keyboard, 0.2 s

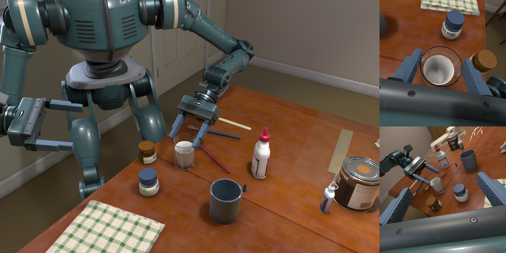R -268 416 603, 98 19 9, 5 22 -97, 110. L -13 539 718, -44 59 -68, -84 -1 54, 68. Camera 633, 0 57 82, 100 0 0

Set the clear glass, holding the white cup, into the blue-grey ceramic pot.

L> d2 r26 s3 q1 x4
